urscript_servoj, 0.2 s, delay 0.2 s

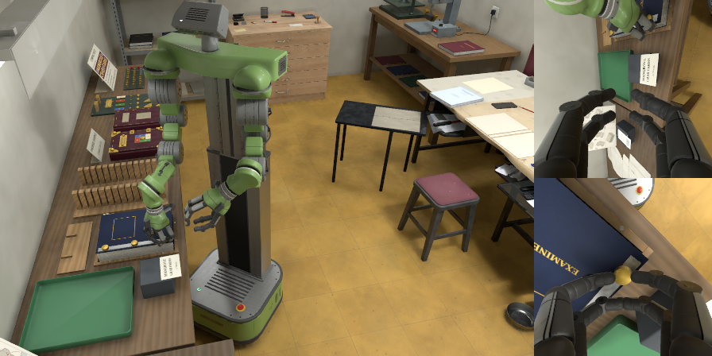R joints -26 -26 67 64 44 -129 -9, 422 -36 49, 5 -1 -100, 16 99 0, 18, tips 17 -17 131, 18 17 131, -18 6 126, -18 -6 126. L joints 26 -36 82 83 102 -137 -1, 471 185 279, 46 -59 -67, -41 52 -75, 20, tips 18 18 147, 18 -18 146, -18 -18 146, -18 18 147. Torso joints 756. Base. Camera 1285 895 1208, -72 -38 -58, -46 89 -1
servoj([-0.4598, -0.4584, 1.1685, 1.1246, 0.7735, -2.2441, -0.1532]) # right
rq_move(219) # right
set_thumb([0.017, -0.017, 0.131]) # right
set_index([0.018, 0.017, 0.131]) # right
set_middle([-0.018, 0.006, 0.126]) # right
set_ring([-0.018, -0.006, 0.126]) # right
servoj([0.4558, -0.6256, 1.4229, 1.4562, 1.7804, -2.3980, -0.0110]) # left
rq_move(214) # left
set_thumb([0.018, 0.018, 0.147]) # left
set_index([0.018, -0.018, 0.146]) # left
set_middle([-0.018, -0.018, 0.146]) # left
set_ring([-0.018, 0.018, 0.147]) # left
set_torso([0.756])
set_base([0.000, 0.000, 0.0000])

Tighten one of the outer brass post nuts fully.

servoj([-0.4511, -0.5458, 1.3289, 0.9904, 0.7335, -2.2139, 0.7494]) # right
rq_move(249) # right
set_thumb([0.018, 0.001, 0.120]) # right
set_index([0.018, -0.010, 0.112]) # right
set_middle([-0.018, -0.008, 0.116]) # right
set_ring([-0.018, 0.008, 0.116]) # right
servoj([0.4545, -0.6243, 1.4225, 1.4555, 1.7790, -2.3974, -0.0105]) # left
rq_move(215) # left
set_index([0.018, -0.018, 0.147]) # left
set_middle([-0.018, -0.018, 0.147]) # left
